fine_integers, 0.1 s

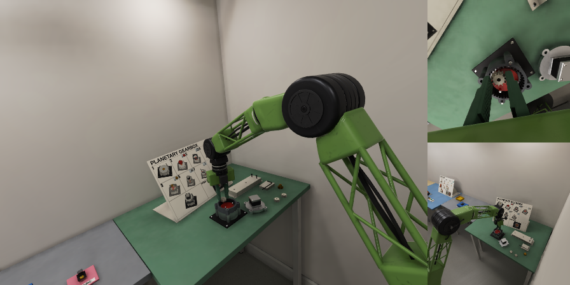R 843 -125 73, 0 0 -100, -40 -92 0, 25. Camera 248 405 548, 73 -63 -26, -67 -73 -11
84253,-12471,7290,30743,-6428,2,2509

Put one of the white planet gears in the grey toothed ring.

84250,-12470,6709,30743,-6428,-3,0
